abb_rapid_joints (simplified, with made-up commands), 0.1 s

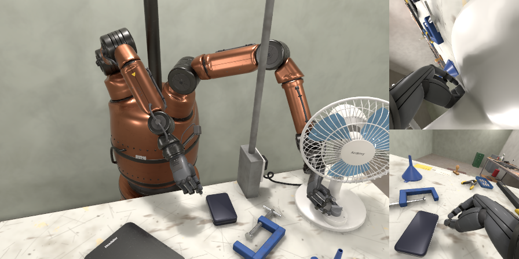R joints -52 73 1 74 -73 4 106, 387 415 104, -24 50 -83, 90 43 1, 0, tips 13 31 105, 13 48 106, 5 37 62, -8 34 56. L joints 102 43 25 90 -80 -37 -50, 221 762 47, 26 84 -48, -94 34 8, 15, tips 15 -19 105, 14 -58 105, 5 -37 56, -8 -34 50. Torso joints 79. Camera 1012 729 754, -74 -39 -54, -47 88 1
T_ROB_R: MoveAbsJ [-51.8,72.5,1.5,74.3,-72.9,3.5,105.5], v10, fine, tool0;
T_ROB_R: g_MoveTo 0.0;
T_ROB_R: Set_thumb [12.8,31.3,105.0];
T_ROB_R: Set_index [13.4,47.6,105.6];
T_ROB_R: Set_middle [5.1,36.7,62.5];
T_ROB_R: Set_ring [-8.1,33.8,55.8];
T_ROB_L: MoveAbsJ [101.7,42.8,25.1,90.3,-80.3,-37.0,-49.6], v10, fine, tool0;
T_ROB_L: g_MoveTo 15.2;
T_ROB_L: Set_thumb [14.5,-19.3,105.0];
T_ROB_L: Set_index [14.2,-57.5,105.0];
T_ROB_L: Set_middle [5.5,-36.6,56.3];
T_ROB_L: Set_ring [-8.5,-33.9,50.3];
Set_torso [79.4];

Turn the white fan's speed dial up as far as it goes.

T_ROB_R: MoveAbsJ [-51.9,72.5,1.5,74.3,-72.9,3.5,105.6], v10, fine, tool0;
T_ROB_R: g_MoveTo 0.1;
T_ROB_R: Set_thumb [12.4,31.0,104.9];
T_ROB_R: Set_index [13.1,47.4,105.6];
T_ROB_R: Set_middle [5.1,36.6,61.7];
T_ROB_R: Set_ring [-8.1,33.8,56.1];
T_ROB_L: MoveAbsJ [101.7,43.0,24.9,89.7,-81.4,-37.3,-48.6], v30, fine, tool0;
T_ROB_L: g_MoveTo 23.4;
T_ROB_L: Set_thumb [13.0,-13.2,103.9];
T_ROB_L: Set_index [13.7,-63.6,105.0];
T_ROB_L: Set_middle [5.5,-36.6,59.2];
T_ROB_L: Set_ring [-8.5,-33.9,52.8];
